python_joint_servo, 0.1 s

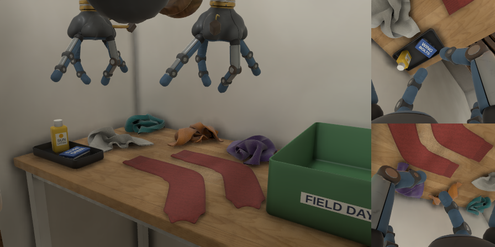R joints 35 -2 -43 112 5 -104 -55, 534 -134 246, 9 13 -99, 42 89 15, 39, tips 0 -30 179, 146 0 157, 0 29 179, -146 0 157. L joints -87 48 120 121 -40 -91 53, 445 197 246, -1 0 -100, 14 -99 0, 40, tips 0 30 179, 146 0 157, 0 -30 179, -146 0 158. Torso joints 689. Base. Camera -181 -481 339, 83 50 -25, 52 -86 0
right.servo_j([0.606, -0.034, -0.755, 1.958, 0.092, -1.820, -0.955])
right.gripper.move(0.039)
right.move_thumb(0.000, -0.030, 0.179)
right.move_index(0.146, 0.000, 0.157)
right.move_middle(0.000, 0.029, 0.179)
right.move_ring(-0.146, 0.000, 0.157)
left.servo_j([-1.518, 0.842, 2.097, 2.109, -0.705, -1.593, 0.929])
left.gripper.move(0.040)
left.move_thumb(0.000, 0.030, 0.179)
left.move_index(0.146, 0.000, 0.157)
left.move_middle(0.000, -0.030, 0.179)
left.move_ring(-0.146, 0.000, 0.158)
torso.move(0.689)
base.move(0.000, 0.000, 0.000)

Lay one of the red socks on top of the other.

right.servo_j([0.455, -0.068, -0.578, 1.959, 0.050, -1.816, -0.970])
left.servo_j([-1.518, 0.842, 2.096, 2.110, -0.705, -1.594, 0.929])
left.gripper.move(0.039)
left.move_index(0.147, 0.000, 0.157)
left.move_middle(0.000, -0.029, 0.179)
left.move_ring(-0.147, 0.000, 0.157)
